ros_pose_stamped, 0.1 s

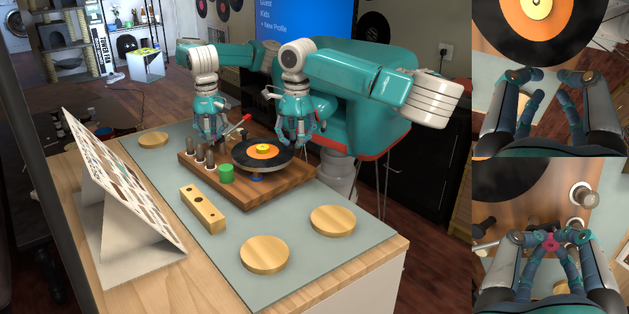R 498 -78 113, -2 1 -100, 66 -75 -2, 16, tips 0 -13 122, 14 0 121, 0 16 123, -16 0 123. L 399 139 137, 1 -1 -100, -54 -84 0, 28, tips 0 20 123, 21 0 123, 0 -21 123, -20 0 123. Base. Camera 1059 710 584, -55 -68 -49, -75 65 -6
right_pose: {position: {x: 0.4982, y: -0.0785, z: 0.1133}, orientation: {x: -0.936, y: -0.353, z: 0.006, w: 0.009}}
right_gripper: {position: 0.0165}
right_thumb: {thumb_x: 0.0000, thumb_y: -0.0135, thumb_z: 0.1223}
right_index: {index_x: 0.0139, index_y: 0.0000, index_z: 0.1214}
right_middle: {middle_x: 0.0000, middle_y: 0.0164, middle_z: 0.1228}
right_ring: {ring_x: -0.0159, ring_y: 0.0000, ring_z: 0.1234}
left_pose: {position: {x: 0.3986, y: 0.1394, z: 0.1373}, orientation: {x: 0.959, y: -0.282, z: 0.004, w: 0.002}}
left_gripper: {position: 0.0277}
left_thumb: {thumb_x: 0.0000, thumb_y: 0.0204, thumb_z: 0.1229}
left_index: {index_x: 0.0207, index_y: 0.0000, index_z: 0.1233}
left_middle: {middle_x: 0.0000, middle_y: -0.0207, middle_z: 0.1229}
left_ring: {ring_x: -0.0202, ring_y: 0.0000, ring_z: 0.1230}
base: {forward: 0.0000, left: 0.0000, turn_left: 0.000}

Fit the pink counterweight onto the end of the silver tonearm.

right_pose: {position: {x: 0.4981, y: -0.0787, z: 0.1190}, orientation: {x: -0.935, y: -0.353, z: 0.007, w: 0.008}}
right_gripper: {position: 0.0012}
right_thumb: {thumb_x: 0.0000, thumb_y: -0.0026, thumb_z: 0.1172}
right_index: {index_x: -0.0024, index_y: 0.0000, index_z: 0.1129}
right_middle: {middle_x: 0.0020, middle_y: 0.0012, middle_z: 0.1156}
right_ring: {ring_x: 0.0005, ring_y: 0.0000, ring_z: 0.1145}
left_pose: {position: {x: 0.3985, y: 0.1396, z: 0.1376}, orientation: {x: 0.959, y: -0.282, z: 0.004, w: 0.002}}
left_thumb: {thumb_x: 0.0000, thumb_y: 0.0205, thumb_z: 0.1229}
left_index: {index_x: 0.0208, index_y: 0.0000, index_z: 0.1232}
left_middle: {middle_x: 0.0000, middle_y: -0.0205, middle_z: 0.1229}
left_ring: {ring_x: -0.0206, ring_y: 0.0000, ring_z: 0.1228}
